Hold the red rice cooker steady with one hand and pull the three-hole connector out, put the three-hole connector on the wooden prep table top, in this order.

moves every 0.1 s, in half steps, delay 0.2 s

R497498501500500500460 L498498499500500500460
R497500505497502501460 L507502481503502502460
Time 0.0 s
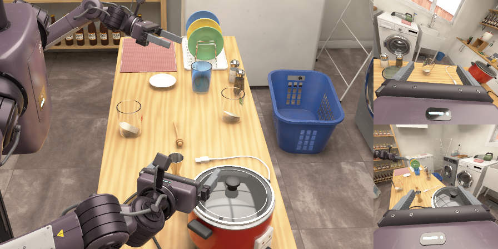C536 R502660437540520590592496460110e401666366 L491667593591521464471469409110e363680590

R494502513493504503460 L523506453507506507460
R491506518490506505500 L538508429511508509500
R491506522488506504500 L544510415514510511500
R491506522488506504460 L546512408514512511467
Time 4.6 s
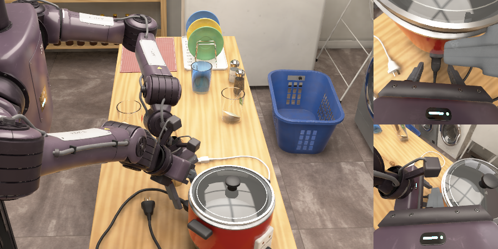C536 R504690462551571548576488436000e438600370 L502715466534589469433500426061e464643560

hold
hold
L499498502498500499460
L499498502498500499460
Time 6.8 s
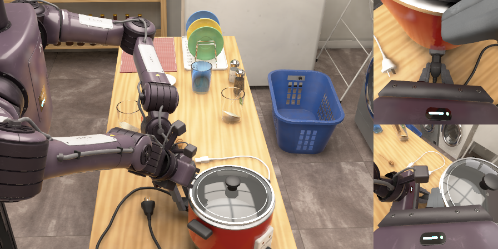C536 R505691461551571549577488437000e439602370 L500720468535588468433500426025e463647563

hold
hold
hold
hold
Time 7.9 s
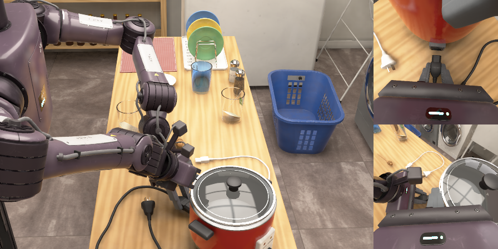C536 R506691461551571549577488437000e439602370 L499720469535588468433500426025e463647563

L470508488
L476516490
L485518493
L494516498
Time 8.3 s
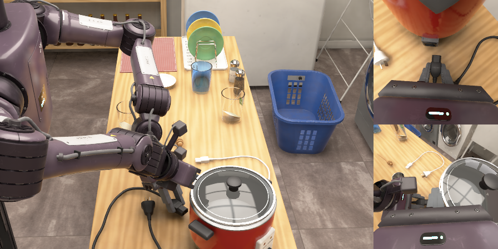C536 R506691461551571549577488437000e439602370 L493722466535588468433500426025e463649562

L499510502
hold
hold
L499500502500498500519
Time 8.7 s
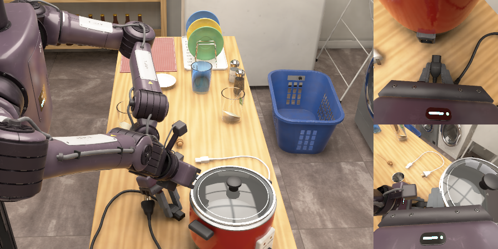C536 R506691461551571549577488437000e439602370 L493725466535588468433500426025e462650562

hold
hold
hold
hold
hold
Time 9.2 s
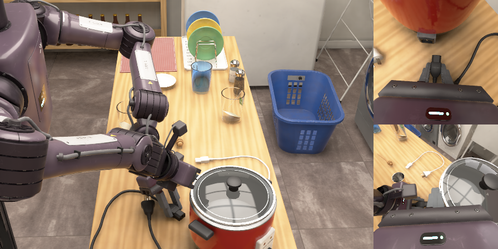C536 R506691461551571549577488437000e439602370 L492725466535588469433500426037e462650561

R499498497 L501496503
R488482500 L492472509
R476460504498502499540 L480440516
R468434501500500500540 L469420523
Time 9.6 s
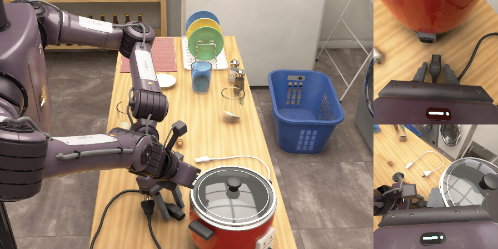C536 R506691461551571549577488437000e439602370 L493725466535588469433500426044e462650562

R469420492500500500540 L466410528
R476422490498500499540 L470416526e504448519
R483436489499500502540 L477432521e506432513
R492464495499500502535 L488462511e504450505
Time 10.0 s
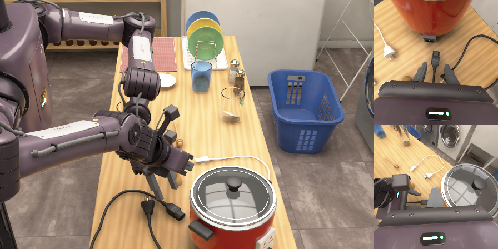C536 R500676460552571548576488436008e426601365 L487706471535588468433500426044e463640567

L497488505e502484504
hold
R497500501
hold
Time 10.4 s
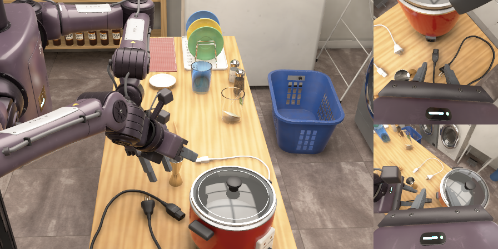C536 R499670458551571548576488436050e424601364 L485700473535588469433500426044e463633568

hold
hold
hold
hold
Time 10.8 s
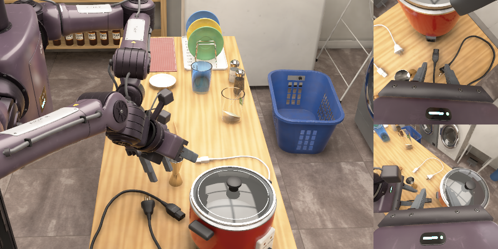C536 R499670458551571548576488437050e423602364 L485700473535588469433500426044e463633568

hold
hold
L496498502
hold
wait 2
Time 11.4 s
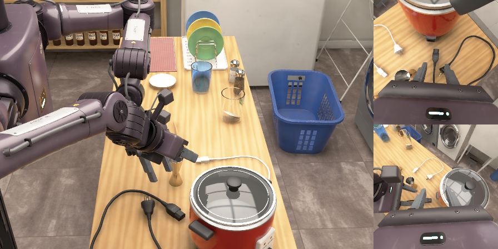C536 R499670458551571548576488436050e423602364 L485700473535588469433500426044e463634568

hold
hold
hold
hold
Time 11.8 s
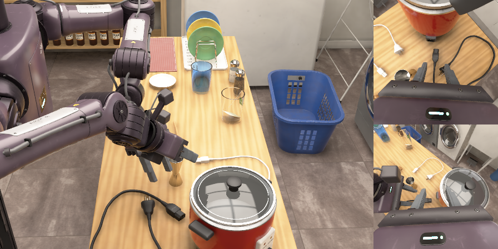C536 R499670458551571548576488436050e423602364 L485700473535588469433500426044e463633568

hold
hold
hold
hold
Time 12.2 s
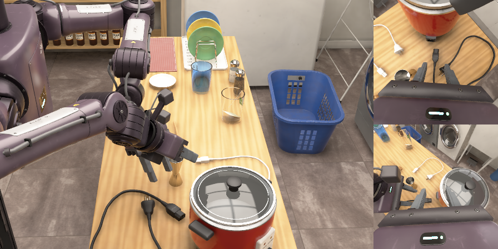C536 R499670458551571548576488436050e423602364 L485700473535588469433500426044e463633568

done
